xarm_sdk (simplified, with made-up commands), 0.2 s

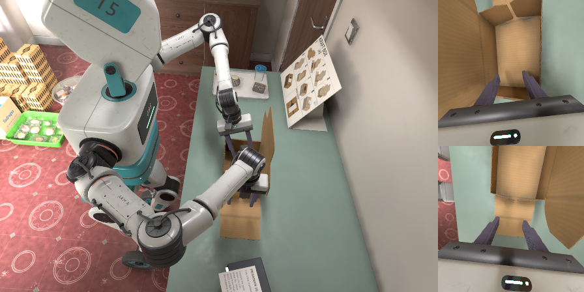R 473 -173 103, 1 4 -100, 100 -1 1, 65. L 480 69 68, 33 -17 -93, -94 -12 -31, 64. Base. Camera 387 -590 927, -1 62 -78, 100 8 5
right.set_servo_cartesian([473.3, -173.4, 102.9, 179.7, -2.4, 89.2])
right.set_gripper_position(435)
left.set_servo_cartesian([479.8, 69.3, 68.3, -161.5, -11.7, -86.9])
left.set_gripper_position(425)
base.move(0.0, 0.0, 0.0)

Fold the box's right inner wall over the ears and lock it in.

right.set_servo_cartesian([466.2, -222.0, 86.9, 180.1, 0.0, 89.2])
right.set_gripper_position(396)
left.set_servo_cartesian([471.1, 65.6, 47.4, -171.0, -18.1, -89.9])
left.set_gripper_position(398)
base.move(0.1, 0.1, 0.0)
